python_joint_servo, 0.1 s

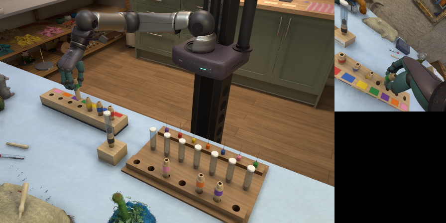R joints 72 96 107 93 -101 70 10, 595 -187 142, 1 1 -100, 99 16 2, 15, tips 15 30 124, 24 59 125, 6 61 125, -10 43 56, -22 42 51. Torso joints 765. Base. Camera 1062 639 666, -63 -52 -58, -64 77 1
arm.servo_j([1.262, 1.671, 1.863, 1.629, -1.770, 1.214, 0.180])
arm.gripper.move(0.015)
arm.move_thumb(0.015, 0.030, 0.124)
arm.move_index(0.024, 0.059, 0.125)
arm.move_middle(0.006, 0.061, 0.125)
arm.move_ring(-0.010, 0.043, 0.056)
arm.move_little(-0.022, 0.042, 0.051)
torso.move(0.765)
base.move(0.000, 0.000, 0.000)

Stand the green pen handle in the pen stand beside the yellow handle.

arm.servo_j([1.276, 1.710, 1.837, 1.634, -1.803, 1.189, 0.165])
arm.gripper.move(0.000)
arm.move_thumb(0.016, 0.041, 0.121)
arm.move_index(0.023, 0.053, 0.123)
arm.move_middle(0.006, 0.055, 0.123)
arm.move_little(-0.021, 0.041, 0.052)
torso.move(0.766)
